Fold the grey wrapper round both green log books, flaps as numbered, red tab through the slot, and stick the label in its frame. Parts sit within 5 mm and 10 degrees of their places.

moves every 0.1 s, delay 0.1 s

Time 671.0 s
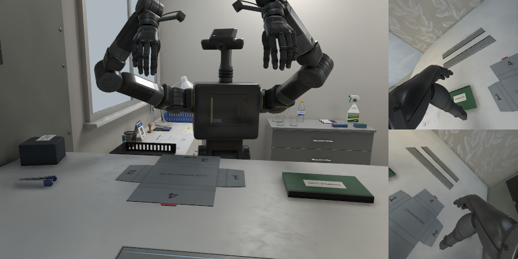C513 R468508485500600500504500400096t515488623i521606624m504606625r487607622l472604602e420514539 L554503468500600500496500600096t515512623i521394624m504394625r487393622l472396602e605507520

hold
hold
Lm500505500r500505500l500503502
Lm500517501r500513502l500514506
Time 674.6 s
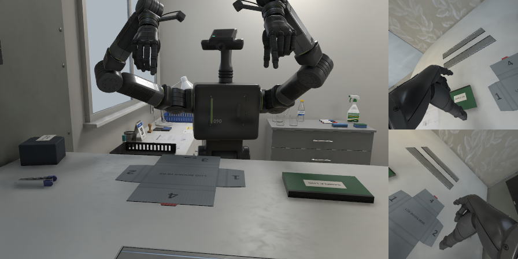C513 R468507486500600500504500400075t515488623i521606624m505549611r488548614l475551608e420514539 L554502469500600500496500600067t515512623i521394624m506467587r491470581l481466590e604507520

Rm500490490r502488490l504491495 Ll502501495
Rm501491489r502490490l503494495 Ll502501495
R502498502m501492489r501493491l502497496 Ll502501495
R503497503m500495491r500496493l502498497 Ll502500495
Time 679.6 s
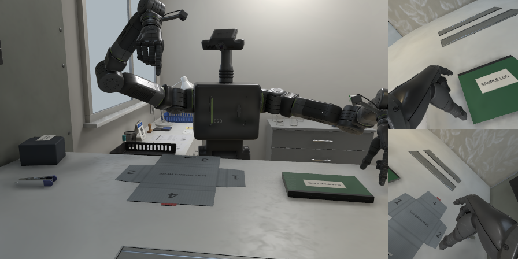C513 R473508485506600502505501400067t515488623i521606624m505533586r491531582l481532577e421514538 L622574445470595504507498600067t515512623i521394624m506467587r491470582l481468577e653554540

R536508497507500483500e505503493
R542508499509500479500e506506490
R547508500512501476500e507507489
R551507502515502474500e508507488
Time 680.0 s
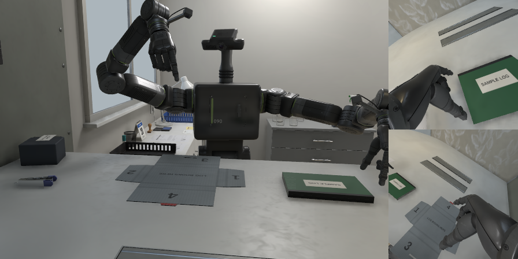C513 R487511484527596511506509401067t515488623i521606624m505533586r491531582l481532577e423515535 L622574445470595504507498600067t515512623i521394624m506467587r491470582l481468577e653554540

R554505504519503472500e509509487
R556501507523505469500e509512486
R557498509528506467500e509514486
R556494509533507466500e510514486
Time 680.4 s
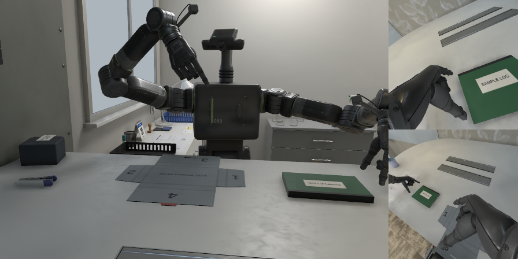C513 R509513486560574530509531405067t515488623i521606624m505533586r491531582l481532577e426519530 L622574445470595504507498600067t515512623i521394624m506467587r491470582l481468577e653554540

R554490508539508466500e512514485
R551486505545510467500e513518484
R547482501551511467500e514518484
R542481495557511468500e513522485
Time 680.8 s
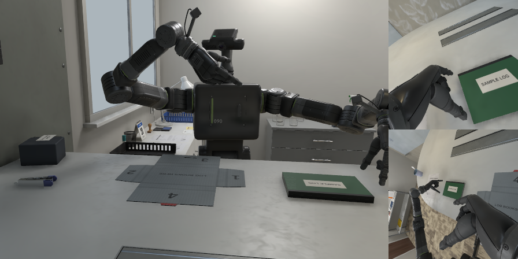C513 R532508490586521546522567429067t515488623i521606624m505533586r491531582l481532577e431524525 L622574445470595504507498600067t515512623i521394624m506467587r491470582l481468577e653554540

R536481488563510470500e515522485
R531484479568509471500e515524486
R526489470572508474500
R523494464575507475500
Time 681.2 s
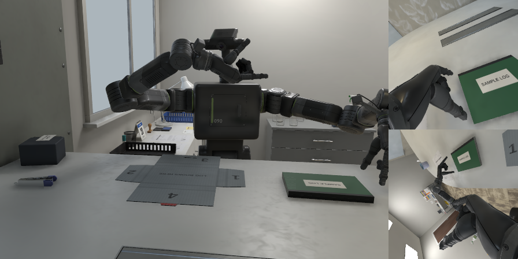C513 R547498484586455523548587491067t515488623i521606624m505533586r491531582l481532577e436532519 L622574445470595504507498600067t515512623i521394624m506467587r491470582l481468577e653554540

R521498461577505477500
R521501461577503478500e519510489 Le499500499
R523502463577502480500
R526502469574501482500
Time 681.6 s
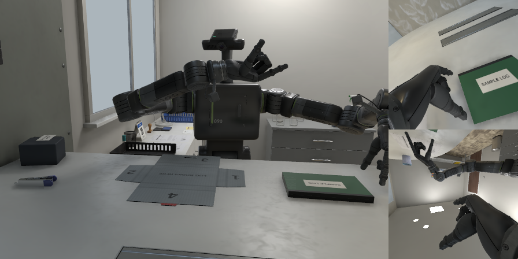C513 R556496467569441457571540558067t515488623i521606624m505533586r491531582l481532577e444539514 L622574445470595504507498600067t515512623i521394624m506467587r491470582l481468577e653554540

R528503476572500483500
R530506483571501483500
R531512489570502484500
R530518495567504486500
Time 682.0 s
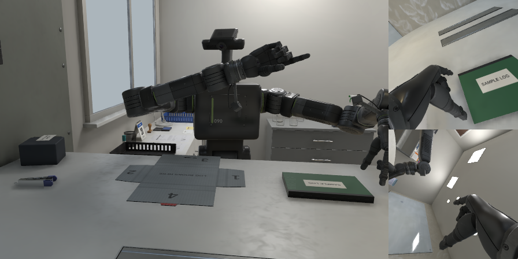C513 R566500454560491420572461558067t515488623i521606624m505533586r491531582l481532577e453534511 L622574445470595504507498600067t515512623i521394624m506467587r491470582l481468577e653554540

R527524499566507487500e525474498
R523528502563511489500e524474500
R517532503560516490500e524476501
R508534501555520492500e523481501
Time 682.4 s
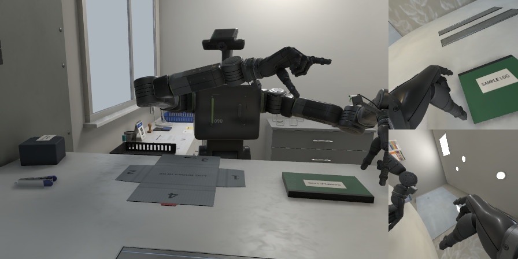C513 R578512453557549434563422496067t515488623i521606624m505533586r491531582l481532577e462525510 L622574445470595504507498600067t515512623i521394624m506467587r491470582l481468577e653554540

R499534498548523494500e520486501
R490532496540525496500e517490500
R484530495534526498500e514494500
R481527495529526499500
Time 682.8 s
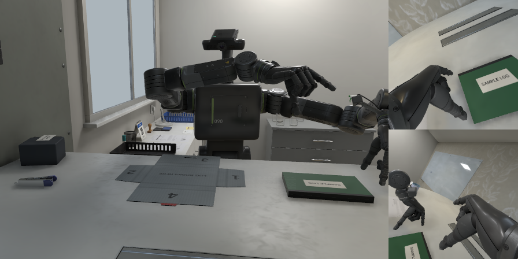C513 R579527453548580464546442433067t515488623i521606624m505533586r491531582l481532577e470519510 L622574445470595504507498600067t515512623i521394624m506467587r491470582l481468577e653554540

R479525496525526500500
R479522499521525501500
R480519502519523501500
R480517503517520502500
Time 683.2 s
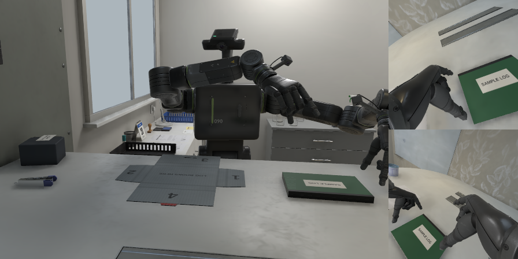C513 R571538452539590479517471406067t515488623i521606624m505533586r491531582l481532577e474518510 L622574445470595504507498600067t515512623i521394624m506467587r491470582l481468577e653554540

R482514505514518502500
R483512505512517502500
R485510506510515502500
R487508506509512502500
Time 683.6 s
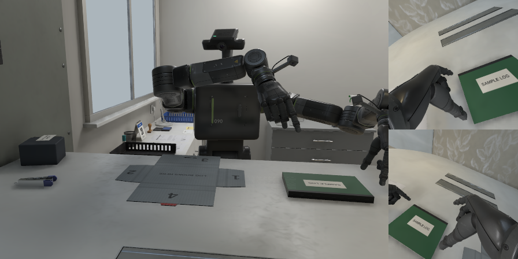C513 R564544453533594488492490401067t515488623i521606624m505533586r491531582l481532577e476517510 L622574445470595504507498600067t515512623i521394624m506467587r491470582l481468577e653554540

R490506505507510502500
R492504504505507501500
R494502503503505501500
R496500503
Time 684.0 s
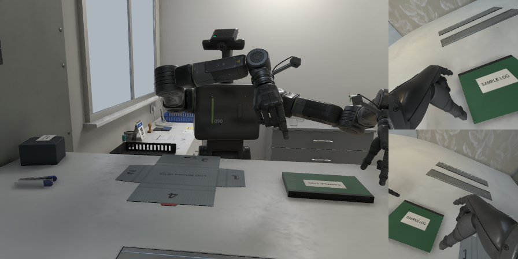C513 R560547455530595494478500402067t515488623i521606624m505533586r491531582l481532577e478517510 L622574445470595504507498600067t515512623i521394624m506467587r491470582l481468577e653554540

hold
R499499502500500500500
hold
hold
R498499501
